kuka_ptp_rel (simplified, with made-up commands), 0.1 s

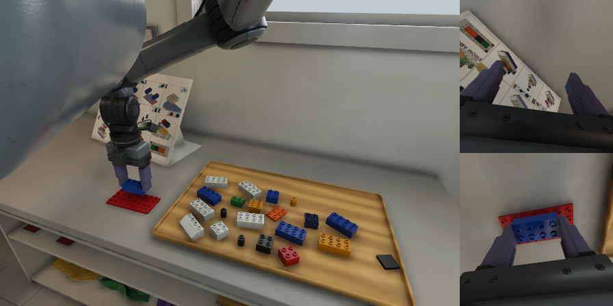R joints 76 8 -109 83 -67 -12 10, 425 -12 50, 0 -1 -100, -41 -91 0, 62. L joints 43 -10 -3 66 -16 -111 24, 631 113 209, 0 0 -100, 0 100 0, 94. Torso joints 683. Base. Camera -158 -197 451, 87 -10 -47, -11 -99 2

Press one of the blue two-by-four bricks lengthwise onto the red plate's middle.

R: PTP_REL {A1 -0.32, A2 -0.16, A3 -0.19, A4 -0.59, A5 0.34, A6 -0.07, A7 -0.39}
R: GRIP(49.7)
